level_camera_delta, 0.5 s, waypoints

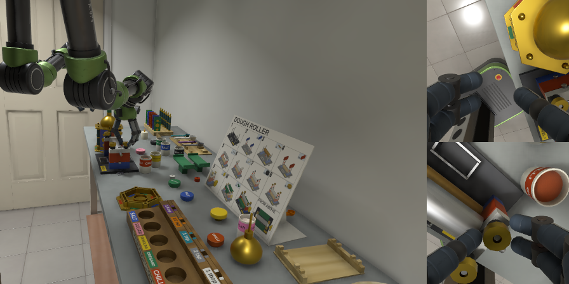R -307 336 1118, 8 100 -4, 95 -9 -31, 25, tips 0 -23 146, 12 19 147, -12 19 146. L -534 254 1302, 0 100 0, 100 0 1, 28, tips 0 23 145, 12 -22 147, -12 -22 146. Base. Camera 456, 3 26 96, 100 -10 0

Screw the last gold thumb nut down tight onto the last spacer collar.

R499501500506557507494t500502499i500494500m500496500 L499500499500500500499t500500500i500500500m500501500 B500500500
